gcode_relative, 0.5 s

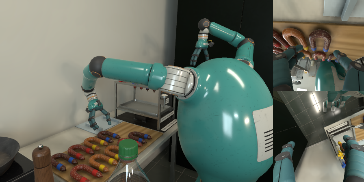R 329 -278 403, 0 0 -100, 0 100 0, 126, tips 0 -75 146, 12 74 147, -12 74 147. L 435 368 80, -57 -11 -81, 31 -95 -9, 82, tips 0 50 145, 12 -49 147, -12 -49 146. Base. Camera -476 757 504, 81 -54 -23, -55 -83 1

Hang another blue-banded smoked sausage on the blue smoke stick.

T2 G91 G1 X-1.9 Y-1.3 Z-10.3 A-0.5 B0.0 C0.5 S81.4
